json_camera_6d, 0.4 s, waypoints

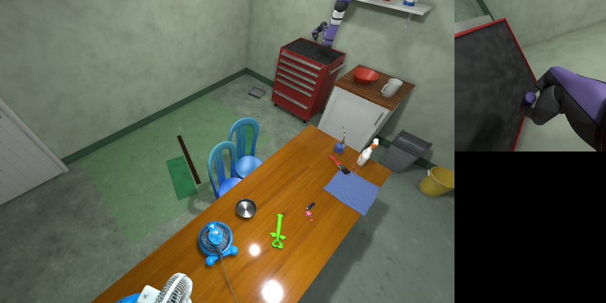R 1063 -1379 2614, 40 33 85, -62 -59 52, 3, tips 10 29 121, 17 60 122, 7 33 70, -8 29 64, -17 31 57. Base. Camera 2238, 0 -65 -76
{"arm": {"position": [1.063, -1.379, 2.614], "rotation": [-0.678, 0.734, 0.036, -0.616, -0.594, 0.518], "gripper": 0.003, "thumb": [0.010, 0.029, 0.121], "index": [0.017, 0.060, 0.122], "middle": [0.007, 0.033, 0.070], "ring": [-0.008, 0.029, 0.064], "little": [-0.017, 0.031, 0.057]}, "base": [0.000, 0.000, 0.000]}

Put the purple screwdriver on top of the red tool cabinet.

{"arm": {"position": [1.063, -1.368, 2.626], "rotation": [-0.678, 0.734, 0.036, -0.616, -0.594, 0.517], "gripper": 0.000, "thumb": [0.016, 0.056, 0.110], "index": [0.020, 0.036, 0.113], "middle": [0.007, 0.033, 0.070], "ring": [-0.008, 0.030, 0.063], "little": [-0.017, 0.031, 0.058]}, "base": [0.000, 0.000, 0.000]}
